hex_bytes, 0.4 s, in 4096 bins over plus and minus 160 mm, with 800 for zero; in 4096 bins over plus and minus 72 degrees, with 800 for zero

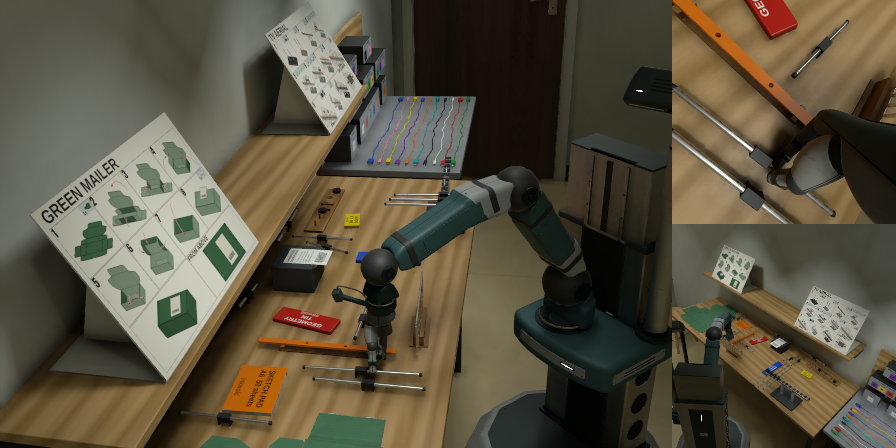R 14 1004 1286, -14 80 -58, 19 60 78, 0, tips 15 36 125, 16 55 126, 6 43 74. Base. Camera 1025, -3 45 89, 100 7 0

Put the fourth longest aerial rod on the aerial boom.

8617A06EC800819822FFF80A8247F480C7E07F47FE7FE7C4800800800
